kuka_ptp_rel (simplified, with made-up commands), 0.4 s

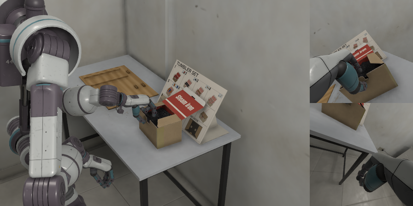R joints -21 45 -48 128 -37 -77 96, 170 -195 683, 1 -1 -100, 90 -43 1, 0, tips 19 53 149, 33 60 153, 5 63 154. L joints 10 14 -49 122 -34 -71 50, 484 -66 859, 37 -3 -93, -93 4 -37, 22, tips 21 -28 153, 22 -87 154, 9 -55 92. Torso joints 554. Base. Camera -301 -1492 1926, 43 74 -52, 86 -51 -1

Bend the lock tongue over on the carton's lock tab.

R: SET_thumb({thumb_x -2.0, thumb_y -9.6, thumb_z 4.5})
R: SET_index({index_x 1.1, index_y 6.7, index_z 4.0})
R: SET_middle({middle_x 0.0, middle_y 3.1, middle_z 2.0})
L: PTP_REL {A1 2.47, A2 -1.84, A3 2.15, A4 -0.06, A5 7.75, A6 -5.91, A7 -4.78}
L: GRIP(21.8)
